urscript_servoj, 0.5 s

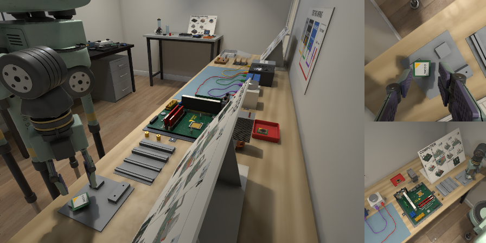R joints 109 99 -74 123 -73 99 -129, 493 -275 72, 0 1 -100, 56 83 1, 44. Torso joints 619. Base. Camera 824 -479 410, -32 80 -51, 93 37 1
servoj([1.8965, 1.7275, -1.2831, 2.1417, -1.2708, 1.7216, -2.2510])
rq_move(162)
set_torso([0.619])
set_base([0.000, 0.000, 0.0000])

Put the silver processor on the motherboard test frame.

servoj([1.9051, 1.7141, -1.3045, 2.1432, -1.3033, 1.7144, -2.2625])
